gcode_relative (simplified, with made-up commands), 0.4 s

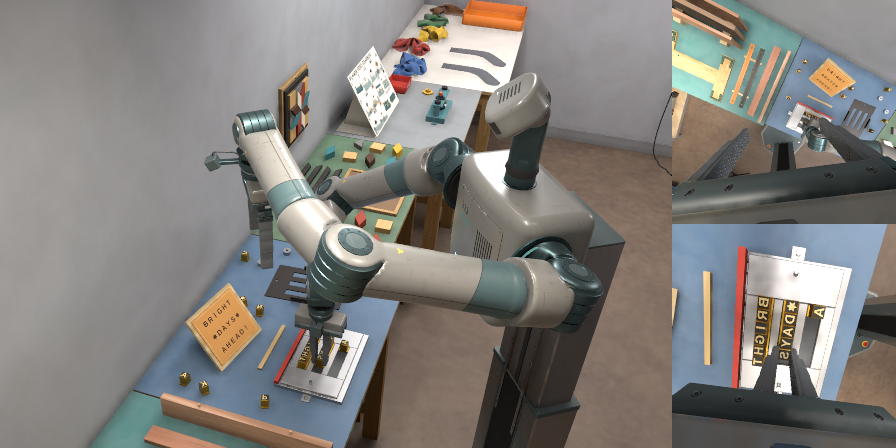R 406 -218 42, 0 0 -100, -83 55 0, 19. L 569 -103 544, 0 0 -100, 0 -100 0, 128. Base. Camera 729 989 1359, -23 -79 -57, -96 26 3

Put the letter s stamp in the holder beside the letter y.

T1 G91 G1 X0.4 Y-0.1 Z-1.2 A0.0 B0.0 C0.0 S0.3
